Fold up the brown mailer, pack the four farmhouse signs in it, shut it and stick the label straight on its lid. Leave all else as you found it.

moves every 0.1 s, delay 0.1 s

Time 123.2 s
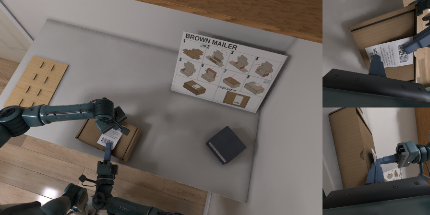C569 R451726297500508600504400508000e518692223 L458729315500600500419500441000e383675305

hold
hold
R500497500500500500530
R501495501
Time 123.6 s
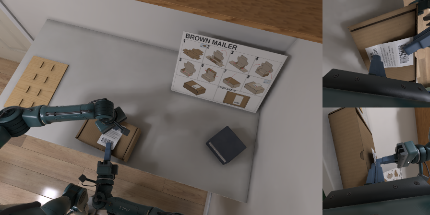C569 R451726297500508600504400508000e518692223 L458729315500600500419500441000e383675305

R501493501e503495503
R501493502
R501496501
R500499499
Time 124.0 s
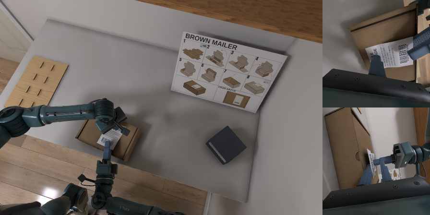C569 R451723298500508600504400508028e519690224 L458729315500600501419501441000e383675305

R496500491
R494500481500499500500 L499503500
R501495472500498500500 L498496497
R515489470500498500500e521486479 L496489492
